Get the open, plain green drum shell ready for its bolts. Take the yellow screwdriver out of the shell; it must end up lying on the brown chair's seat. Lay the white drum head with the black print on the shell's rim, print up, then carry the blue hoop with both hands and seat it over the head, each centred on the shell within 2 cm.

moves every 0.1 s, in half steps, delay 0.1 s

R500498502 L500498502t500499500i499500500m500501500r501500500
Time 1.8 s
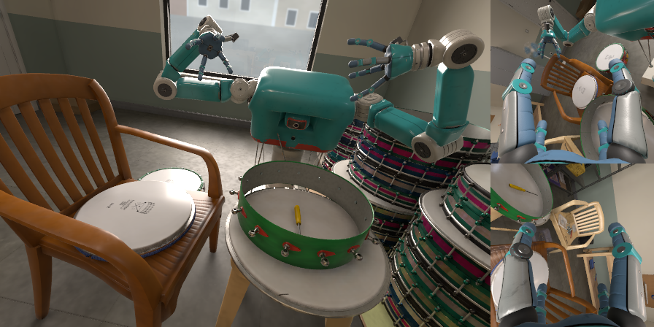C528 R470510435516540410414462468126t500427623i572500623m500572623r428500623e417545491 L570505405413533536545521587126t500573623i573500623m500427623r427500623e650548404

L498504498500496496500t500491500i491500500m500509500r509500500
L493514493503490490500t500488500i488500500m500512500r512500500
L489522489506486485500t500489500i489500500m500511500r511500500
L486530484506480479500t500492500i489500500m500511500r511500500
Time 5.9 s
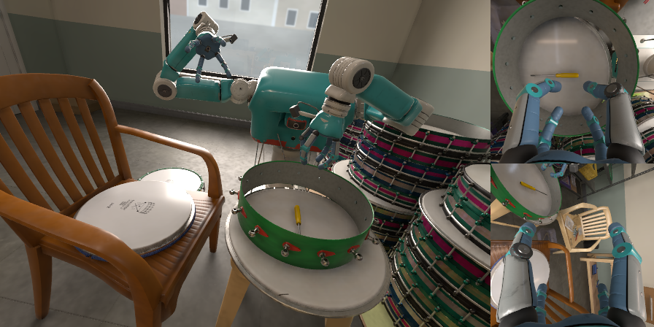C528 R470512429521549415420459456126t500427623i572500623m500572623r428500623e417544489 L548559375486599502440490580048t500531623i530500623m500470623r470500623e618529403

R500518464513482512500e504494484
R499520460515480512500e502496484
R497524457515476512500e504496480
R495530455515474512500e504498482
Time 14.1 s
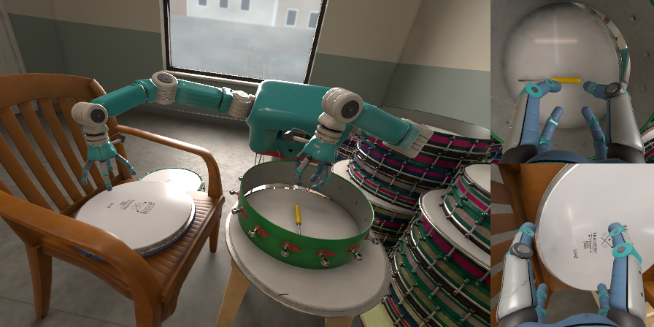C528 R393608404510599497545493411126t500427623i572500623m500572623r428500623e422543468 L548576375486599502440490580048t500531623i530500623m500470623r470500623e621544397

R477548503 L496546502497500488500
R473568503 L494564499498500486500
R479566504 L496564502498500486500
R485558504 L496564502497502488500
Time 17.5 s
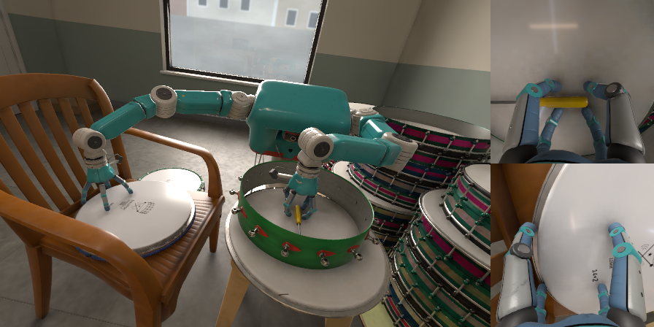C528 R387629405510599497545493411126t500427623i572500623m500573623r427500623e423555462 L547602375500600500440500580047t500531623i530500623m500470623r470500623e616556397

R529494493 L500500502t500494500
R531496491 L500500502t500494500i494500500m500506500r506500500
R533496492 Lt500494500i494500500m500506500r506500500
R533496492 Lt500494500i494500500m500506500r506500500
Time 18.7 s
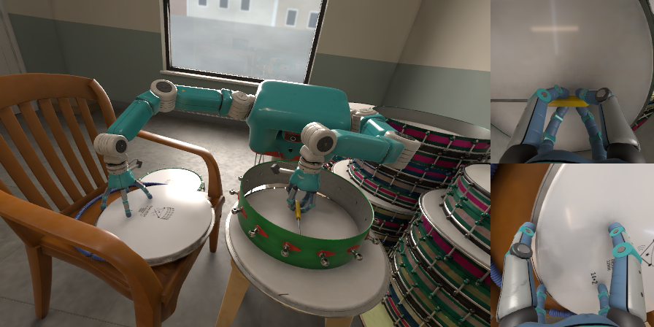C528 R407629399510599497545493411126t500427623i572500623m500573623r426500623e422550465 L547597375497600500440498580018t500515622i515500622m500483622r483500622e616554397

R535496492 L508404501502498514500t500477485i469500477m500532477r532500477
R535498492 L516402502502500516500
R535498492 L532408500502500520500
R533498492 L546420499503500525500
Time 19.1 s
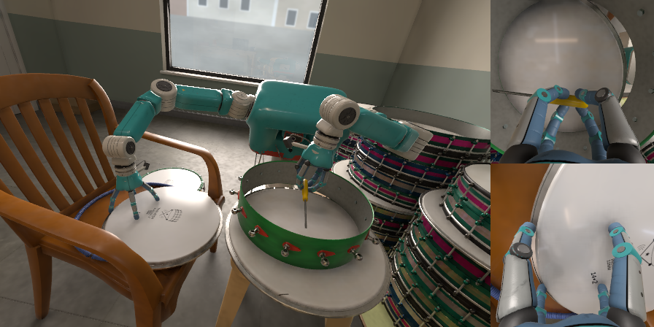C528 R415629397510599497545493411126t500427623i572500623m500573623r427500623e422549465 L549577375485599502441489580018t500515622i515500622m500484622r484500622e621546397

R533496492 L560436501505500531500
R533498492r502500500 L566450499506500533500
R533498492 L573462498506500535500
R533498494e505490489 L572468500504500535500
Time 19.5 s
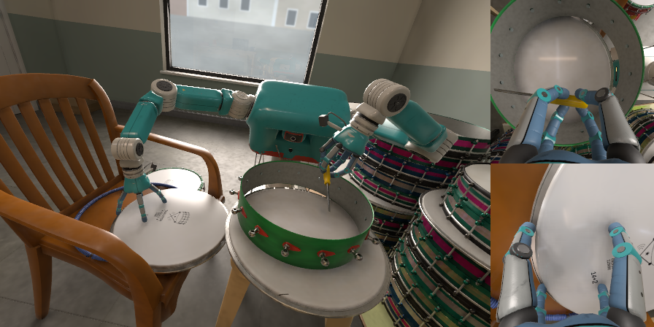C528 R422629395510599497545493411126t500427623i572500623m500573623r427500623e423549464 L562565374463593505445474579018t500515622i515500622m500484622r484500622e639546397

R531496493e505492491 L573472498504500533500
R523496495r502500501 L566474499505500531500
R512498499500500500500 L556476500505500525500
L544484499504502519500
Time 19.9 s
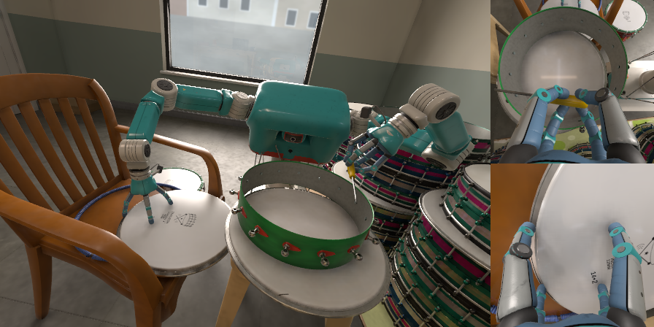C528 R427628393510600497545493411126t500427623i572500623m500573623r427500623e424548462 L576559374442581507453459578018t500515622i515500622m500484622r484500622e659552401

L522490500501502510500
R500498500
hold
Rr501500501 L500498500
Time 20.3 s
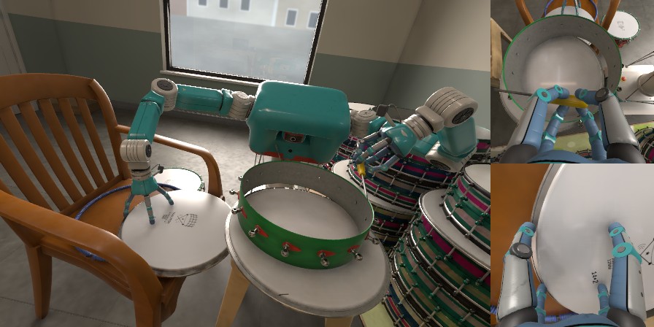C528 R428629393509600497545493411126t500427623i572500623m500573623r428500623e424548462 L580557374436577509456455578018t500515622i515500622m500484622r484500622e665555403

R500498502
R500490502500496502500t500507500i494500500m500493500r507500500
R500468504501488506500t500512500i488500500m500488500r511500500
R505452507505478511500t500512500i489500500m500488500r511500500
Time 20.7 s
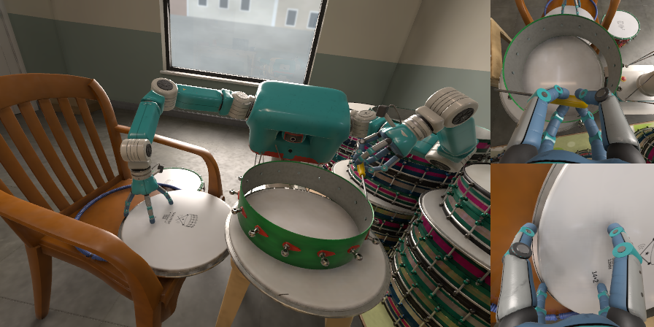C528 R427627394508600498547494412125t500431623i569500624m500569624r431500624e424548462 L580558374437577509456455578018t500515622i515500622m500484622r484500622e665555403

R515452508504472515500t500509499i490500499m500489499r496500499
R523464509504470519500t500506500i491500500m500491500
R529472507504470519500t500505500i496500500m500496500
R536478506504468519500t500504500i499500500r499500500
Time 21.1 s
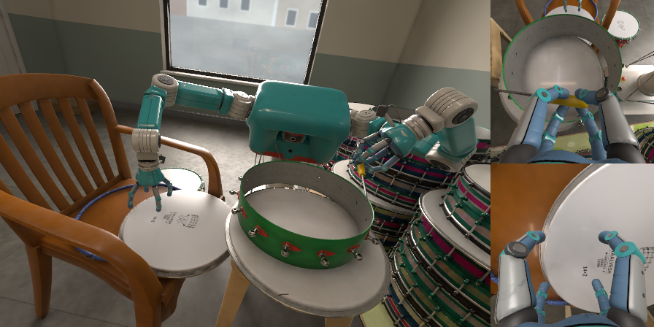C528 R431619395496600501564503423099t500443623i556500623m500555623r432500623e424544463 L580557374437577509456455578018t500515622i515500622m500484622r484500622e665555403

R536482506504468519500t500500501i491500500m500490500r513500502
R535482508504468519500t500495500i499500500m500499500r502500500
R535482508506468519500t500501500i499500500m500499500r508500500
R537484508506470521500r508500499
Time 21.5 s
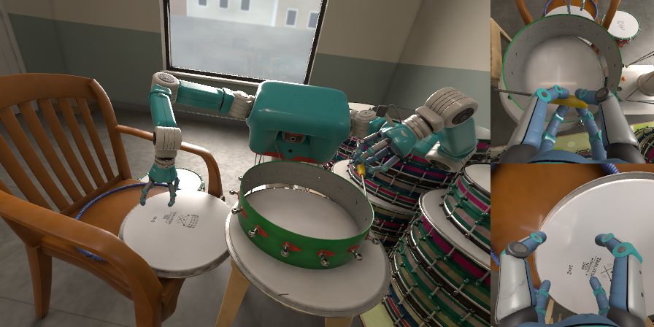C528 R438615397482598502579516441095t500442624i552500624m500551623r437500624e425542461 L580558374437577509456455578018t500515622i515500622m500484622r484500622e665555403

R537486508504470521500r510500499e514490481
R535484508504468519500t500503500i494500500m500494500r503500500
R537484508504468519500t500514500i478500498m500478498r518500501
R537490510504468519500t500501500i498500500m500498500r503500500
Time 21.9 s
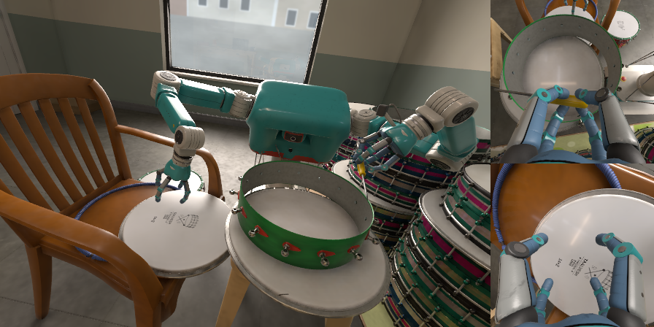C528 R446612398467594500587530461090t500447623i550500623m500550623r445500623e427540457 L580557374437577509456455578018t500515622i515500622m500484622r484500622e665554404

R537490510504468519500i506500500m500507500r500500499
R537490512506468519500r494500499
R537490512506468519500 L500496502
R537492512504470519500
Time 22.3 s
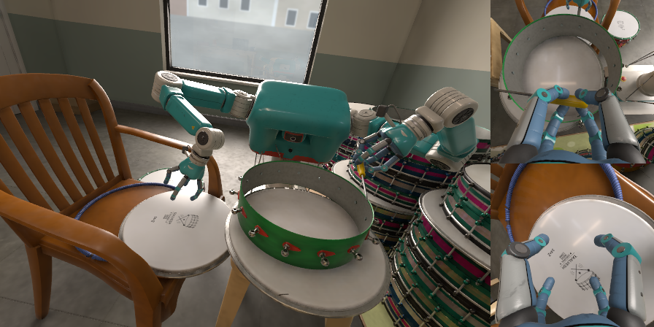C528 R454611400454589494588544484090t500448623i551500624m500551624r448500623e430540453 L580558374437577509456455578018t500515622i515500622m500484622r484500622e665554404

R539494514504470517500e519494472
R541496515506468517500
R540496517508468517500
R542498519508468515500
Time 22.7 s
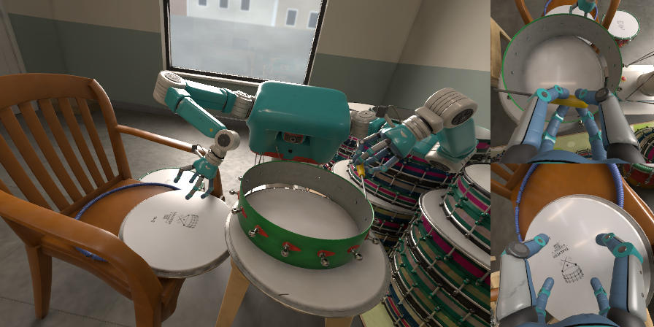C528 R462610402445583486583556507092t500447623i552500623m500553623r447500623e434539447 L580558374437577509456455578018t500515622i515500622m500484622r484500622e665555403

R544502519509468513500
R542504519509466513500
R542504521510466515500
R542506521510468515500
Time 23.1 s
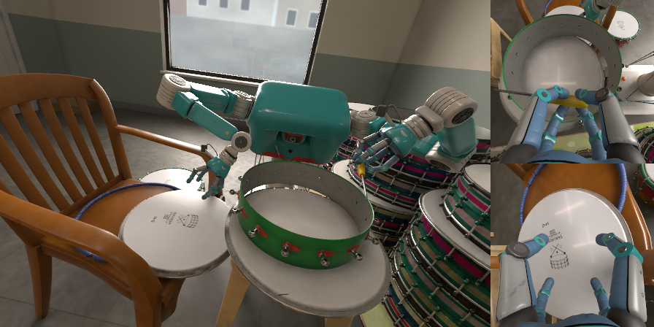C528 R471611406441578477572563530092t500447623i552500623m500553623r447500623e439540440 L580557374437577509456455578018t500515622i515500622m500484622r484500622e665555403

R542508521508468515500
R540510523509468513500e544504465
R540510523509468513500e550490463
R542508521508468515500e559488460
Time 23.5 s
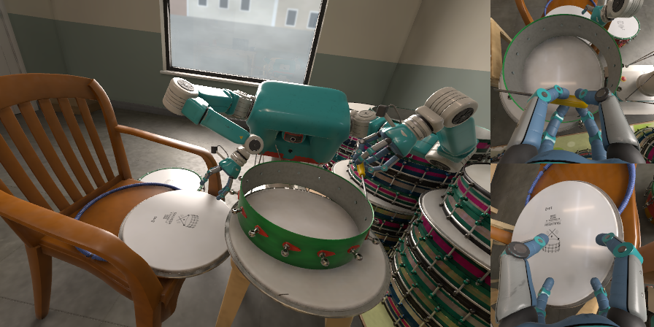C528 R480613410439573468554568550092t500447623i552500623m500553623r447500623e447541433 L580557374437577509456455578018t500515622i515500622m500484622r484500622e665555403

R540512523510468515500e565488461
R538512520510468515500e571488464 Lm499532478
R538516518508468515500e566498465 Lm499532478
R539520514509468513500e572502470 Lm499532478
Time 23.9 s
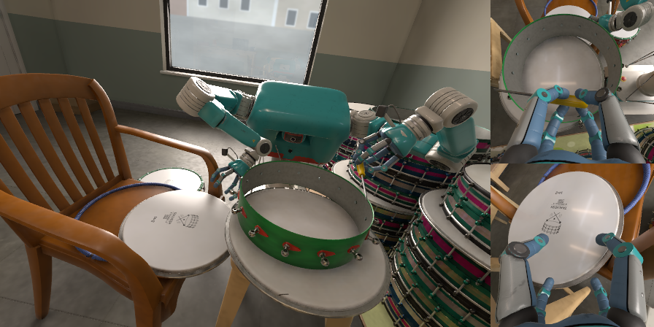C528 R489616414440568458532569565092t500447623i552500623m500553623r447500623e461538424 L580558374437577509456455578018t500515622i515500622m500484622r484500622e665555403

R537524510510468515500e572504472 Lm499532477
R534526506508468517500 Lm499532477
R528532501504470519500 Lm499532477
R525536497504470521500 Lm499532477
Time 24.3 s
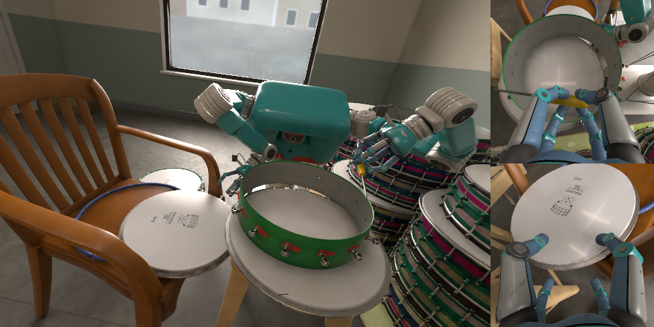C528 R497622415443564448507567574092t500447623i552500623m500553623r447500623e477540418 L580558374437577509456455578018t500515622i515500622m500484622r484500622e665555403

R521538492502470520500 Lm499532477
R515536490502470520500 Lm498532477
R511534489502472520500 Lm498532477
R507532489502476518500 Lm498532477
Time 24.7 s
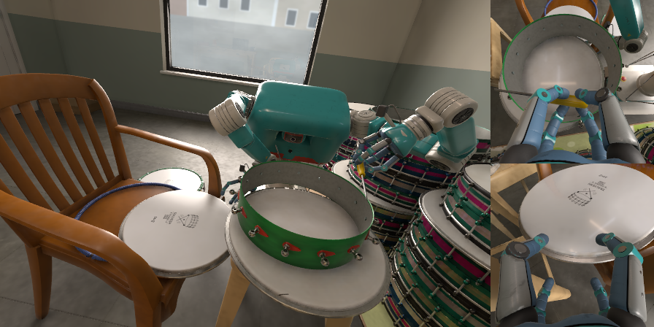C528 R501631413446556437480564574092t500447623i552500623m500553623r447500623e489549415 L580557374437577509456455578018t500515622i515500622m500484622r484500622e665555403

R505524489500482514500 Li469501477m498532477
R505516493501486510500 Li469501477m498532477
Li469501477m498532477
Li469501477m498532477
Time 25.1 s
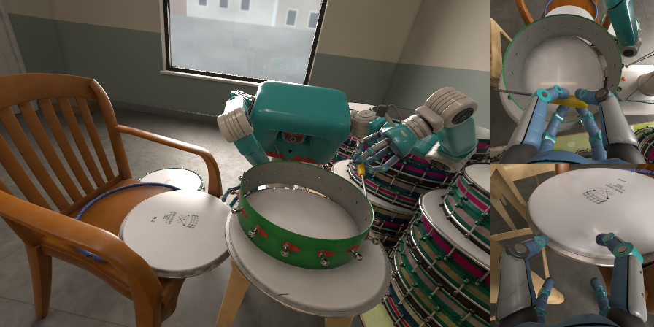C528 R502636411449551431464560571092t500447623i552500623m500553623r447500623e495554415 L580557374437577509456455578018t500515622i515500622m500484622r484500622e665555403

Li469501477m498532477
Li469501477m498532477
R496498496498500500500t500506500i496500500m500496500r504500500 Li469501477m498532477
R490498483496500504500 Li469501477m498532477r532501476
R485500472493500505500i496500500m500496500r504500500 Li469501477m498532477r532501476
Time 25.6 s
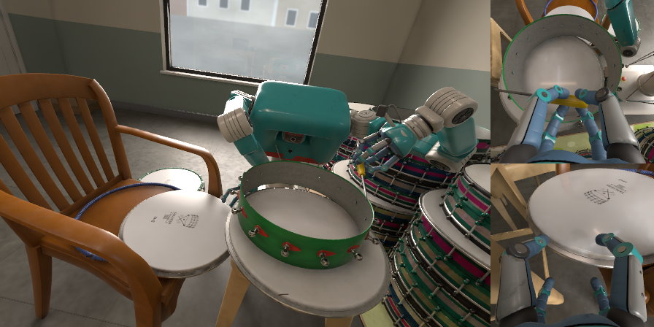C528 R501636410449551430464561571088t500450623i551500623m500552623r449500623e495554415 L580557374437577509456455578018t500515622i515500622m500484622r484500622e665555403

R482500468491500505500i496500500m500495500r505500500 Li469501478m498532477r532501477
R482500468491500505500i495500500m500495500r505500500 Li469501478m498532477r532501477
R485500470493500505500m500495500r505500500 Li469501478m498532477r532501477
R488498479494500503500t500496500i495500500m500495500r505500500 Li469501478m498532477r532501477
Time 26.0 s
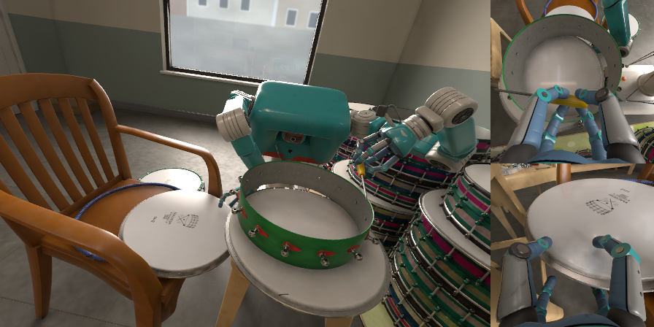C528 R498636403447544428461563567080t500453623i546500623m500546623r454500623e494554415 L580557374437577509456455578018t500515622i515500622m500484622r484500622e665555403

R493496489i495500500m500495500r505500500 Li469501478m498532477r532501477
Ri495500500m500495500r505500500 Li469501478m498532477r532501477
R502494500i495500500m500495500r505500500 Li469501478m498532477r532501477
Ri495500500m500495500r505500500 Li469501478m498532477r532501477
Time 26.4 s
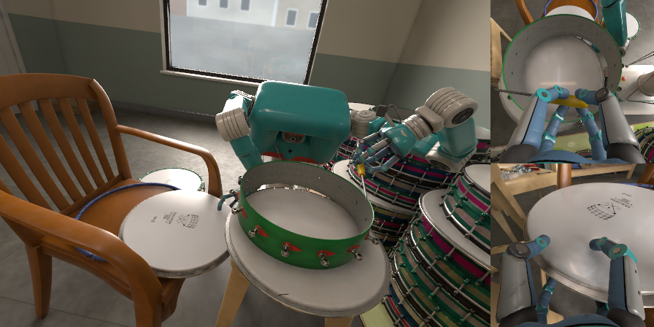C528 R496636400447542427461564566078t500450623i541500623m500541623r459500623e493554415 L580557374437577509456455578018t500515622i515500622m500484622r484500622e665555403

R500494502i495500500m500495500r505500500 Li469501478m498532477r532501477
Ri495500500m500495500r505500500 Li469501478m498532477r532501477
R500494502i495500500m500495500r505500500 Li469501478m498532477r532501477
Ri494500500m500494500r506500500 Li469501478m498532477r532501477
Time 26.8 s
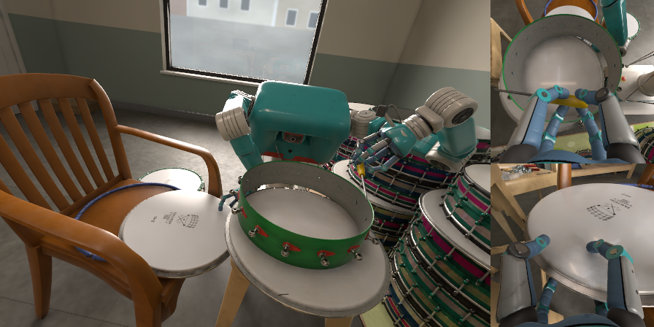C528 R496636401447542427461564566073t500449623i536500623m500536623r464500623e493553415 L580557374437577509456455578018t500515622i515500622m500484622r484500622e665555403

R500494500i494500500m500494500r506500500 Li469501478m498532477r532501477
Ri494500500m500494500r506500500 Li469501478m498532477r532501477
Ri494500500m500494500r506500500 Li469501478m498532477r532501477
R500496502i494500500m500494500r506500500 Li469501478m498532477r532501477
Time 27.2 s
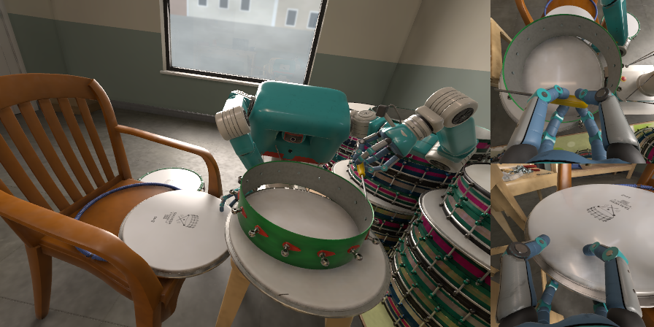C528 R496635400447542427461564566066t500449623i529500623m500529623r471500623e493553415 L580557374437577509456455578018t500515622i515500622m500484622r484500622e665555403

R500494502i494500500m500494500r506500500 Li469501478m498532477r532501477
Ri497500500m500499500r506500500 Li469501478m498532477r532501477
R500494500i499500500r506500500 Li469501478m498532477r532501477
Rt500503500i495500498m500496499r503500499 Li469501478m498532477r532501477
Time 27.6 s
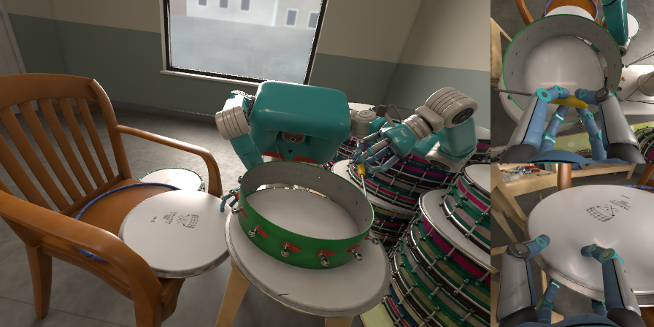C528 R496635401447542427461564566063t500449623i526500624m500526624r477500624e493552415 L580557374437577509456455578018t500515622i515500622m500484622r484500622e665555403

Rt500511499i484500494m500485494r513500494 Li469501478m498532477r532501477
Rt500521497i472500486m500473487r524500486 Li469501478m498532477r532501477
Rt500528493i462500476m500466478r533500477 Lt499477485i469501478m498532477r532501477
Rt500521494m500472482 Lt499477485i469501478m498532477r532501477
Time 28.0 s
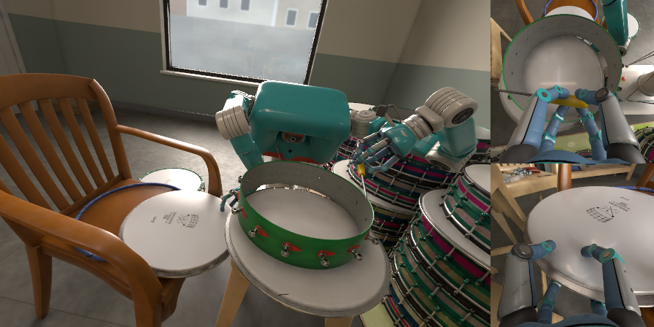C528 R496634400446541426460565565038t500464622i526500624m500515619r483500621e493552415 L580557374437577509456455578018t500515622i515500622m500484622r484500622e665555403

Rt500510497m500478487r527500481 Lt499477485i469501478m498532477r532501477
Rt500501500m500483491r524500483 Lt499477485i469501478m498532477r532501477
Lt499477485i469501478m498532477r532501477
Lt499477485i469501478m498532477r532501477
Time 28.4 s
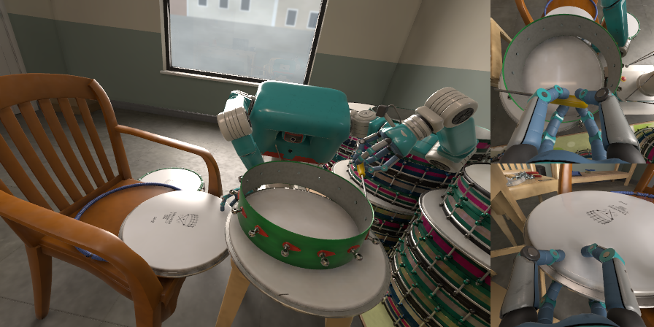C528 R496634400445538425458565564019t500477618i527500624m500509615r488500619e495553415 L580558374437577509456455578018t500515622i515500622m500484622r484500622e665555403

Lt499477485i469501478m498532477r532501477
Lt499477485i469501478m498532477r532501477
R500496504 Lt499477485i469501478m497532477r532501477
R493482509 Lt499477485i469501478m497532477r532501477
R483466510509502489500 Lt499477485i469501478m497532477r532501477
R475454509r521500485 Lt499477485i469501478m497532477r532501477
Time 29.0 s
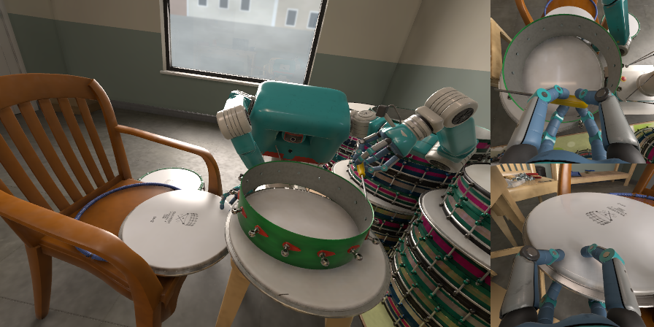C528 R495631401446539426458565564019t500476618i526500624m500508615r490500618e494552415 L580558374437577509456455578018t500515622i515500622m500484622r484500622e665555403

R469448507507504491500r519500486 Lt499477485i469501478m497532477r532501477
R464450502505506489500 Lt499477485i469501478m497532477r532501477
R460450497505508489500r515500489 Lt499477485i469501478m497532477r532501477
R458452493503510488500t500502500i466500477m500485491 Lt499477485i469501478m497532477r532501477
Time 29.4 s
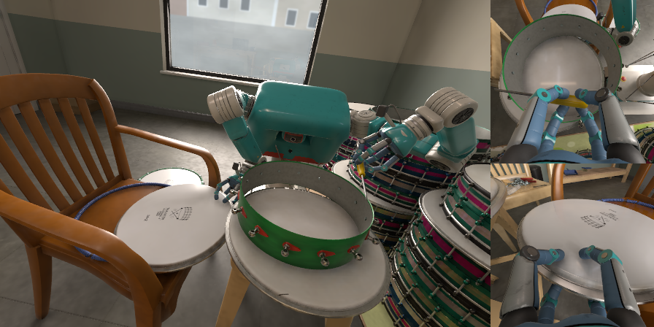C528 R488621402445542428463565566018t500476618i522500623m500507614r494500615e486540417 L580557374437577509456455578018t500515622i515500622m500484622r484500622e665555403

R461456490503508490500i468500478r514500490 Lt499477485i469501478m497532477r532501477
R463462490503508492500i469500479 Lt499477485i469501478m497532477r532501477
R473468493503506492500i471500480m500484490e450466529 Lt499477485i469501478m497532477r532501477
R486482496i470500479m500485492r514500490 Lt499477485i469501478m497532477r532501476
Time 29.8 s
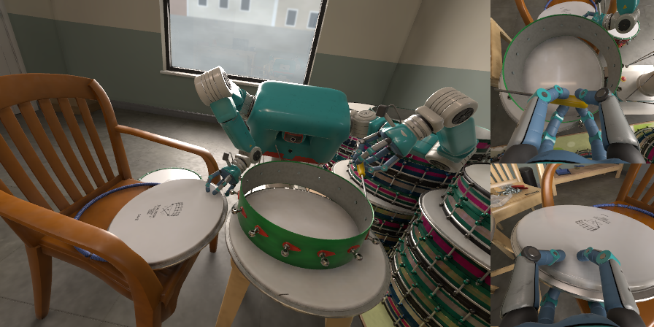C528 R480612400442544431470567568016t500478619i518500622m500507614r495500615e476528422 L580557374437577509456455578018t500515622i515500622m500484622r484500622e665555403

Lt499477485i469501478m497532477r532501476
Lt499477485i469501478m497532477r532501477
Rm500486491 Lt499477485i469501478m497532477r532501477
R498500500 Lt499477485i469501478m497532477r532501477
L500492502t499477485i469501478m497532477r532501476
R500500502e498496502 L500486502t499477485i469501478m497532477r532501476e498494502
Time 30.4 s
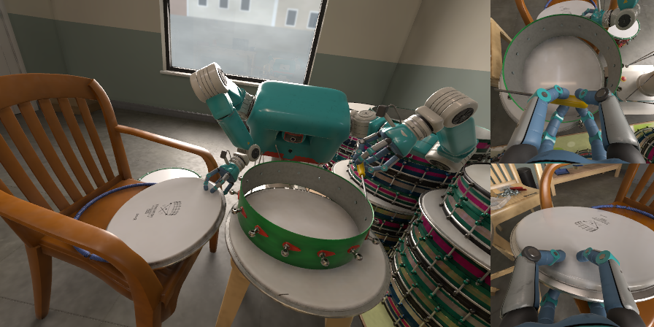C528 R479611400442544431471567568015t500478618i517500622m500507615r495500615e472527424 L580557374437577509456455578018t500515622i515500622m500484622r484500622e665555403

R500500502e500496502 L500480502t499477485i469501478m497532477r532501477e498490504
Re500494502 L500478502t499477485i469501478m497532477r532501477e497484506
R500502502e502494500 L500476500t499477485i469501478m497532477r532501477e497480506
Re504494500 L500470502t499477485i469501478m497532477r532501476e497476508
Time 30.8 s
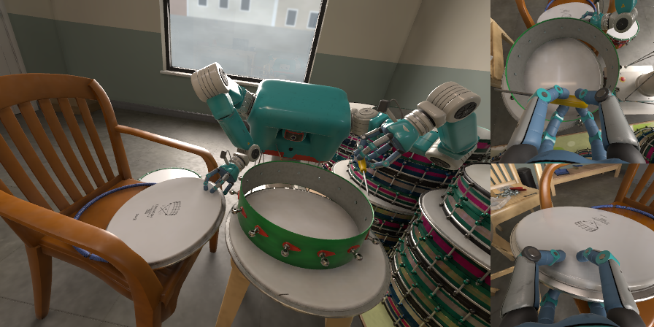C528 R479611400442544431471567568015t500478618i517500622m500507615r495500615e473526424 L580554374437577509456455578018t500515622i515500622m500484622r484500622e664552404

R500496500500500500500e498502500 L500502502t499477485i469501478m497532477r532501476e500504500
Lt499477485i469501478m497532477r532501476e502516496
Ri472500480m500486491 Lt499477485i469501478m497532477r532501477
Lt499477485i469501478m497532477r532501477
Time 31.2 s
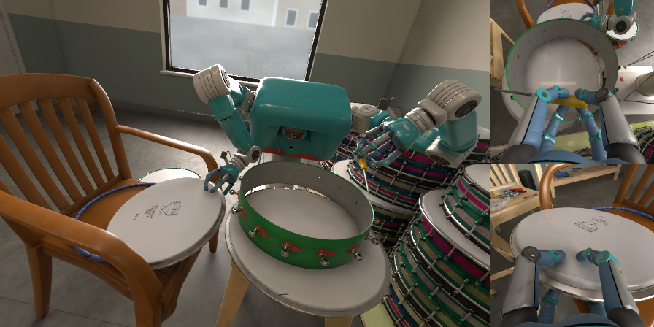C528 R479611400441543431470567568015t500478618i517500621m500507615r495500615e474527423 L580555374437577509456455578018t500515622i515500622m500484622r484500622e664552404

Lt499477485i470501478m497532477r532501477
Lt499477485i470501478m497532477r532501476
Rm500487491 Lt499477485i470501478m497532477r532501476
Rr513500490 Lt499477485i470501478m497532477r532501476
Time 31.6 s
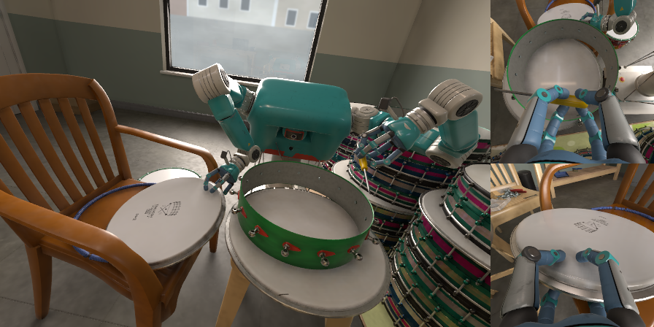C528 R479610399441543431470568567015t500478618i516500621m500506615r495500615e474527423 L580553374437577509456455578018t500515622i515500622m500484622r484500622e664551404

Lt499477485i470501478m497532477r532501477
Lt499477485i470501478m497532477r532501477
Rm500488491 Lt499477485i470501478m497532477r532501476
Rr512500490 Lt499477485i470501478m497532477r532501476
Lt499477485i470501478m497532477r532501476
Ri473500480m500489491 Li470501478m497532477r532501476
Rm500489492r511500491 Li470501478m497532477r532501476
Rm500490492 Li470501478m497532477r532501476
Li470501478m497532477r532501476
Rr510500492 Li470501478m497532477r532501476
Rm500491493 Li470501478m497532477r532501476
Li470501478m497532477r532501476
Li470501478m497532477r532501476
Rr509500493 Li470501478m497532477r532501476
Rm500492494 Li470501478m497532477r532501476
Li470501478m497532477r532501476
Li470501478m497532477r532501476
Rr508500493 Li470501478m497532477r532501476
Li470501478m497532477r532501476
Ri474500481 Li470501478m497532477r532501476
Rm500493495r508500494 Li470501478m497532477r532501476
Li470501478m497532477r532501476
Li470501478m497532477r532501476
Lt499477484i470501478m497532477r532501476
